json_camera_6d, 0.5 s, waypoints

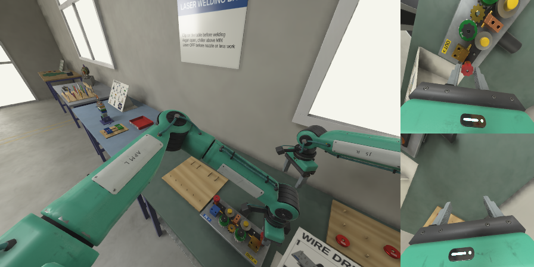R 393 186 620, 1 84 55, -11 -55 83, 78. L 232 362 512, 1 84 54, 36 -51 78, 34. Base. Camera 688, 0 -84 -55
{"right": {"position": [0.393, 0.186, 0.620], "rotation": [-0.994, 0.065, -0.086, -0.108, -0.545, 0.831], "gripper": 0.078}, "left": {"position": [0.232, 0.362, 0.512], "rotation": [-0.931, -0.192, 0.310, 0.364, -0.506, 0.781], "gripper": 0.034}, "base": [0.000, 0.000, 0.000]}

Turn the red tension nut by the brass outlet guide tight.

{"right": {"position": [0.393, 0.186, 0.620], "rotation": [-0.994, 0.065, -0.086, -0.108, -0.545, 0.831], "gripper": 0.078}, "left": {"position": [0.232, 0.362, 0.512], "rotation": [-0.933, -0.190, 0.307, 0.360, -0.506, 0.784], "gripper": 0.016}, "base": [0.000, 0.000, 0.000]}
